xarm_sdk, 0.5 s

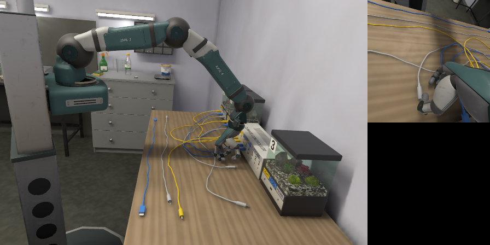R 545 -306 22, 5 -49 -87, -34 81 -48, 16, tips 18 24 107, 17 67 107, 7 43 66. Base. Camera -91 -897 491, 53 77 -35, 84 -54 8
arm.set_servo_cartesian([544.7, -306.1, 21.5, -151.3, -7.6, -161.1])
arm.set_gripper_position(146)
arm.move_thumb(17.6, 23.5, 107.4)
arm.move_index(17.4, 66.7, 107.3)
arm.move_middle(6.6, 43.3, 66.1)
base.move(0.0, 0.0, 0.0)

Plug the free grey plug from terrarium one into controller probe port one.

arm.set_servo_cartesian([542.1, -303.6, 42.4, -144.4, -2.4, -184.1])
arm.set_gripper_position(104)
arm.move_thumb(17.7, 27.8, 106.1)
arm.move_index(17.3, 66.7, 107.8)
arm.move_middle(6.6, 43.5, 73.1)
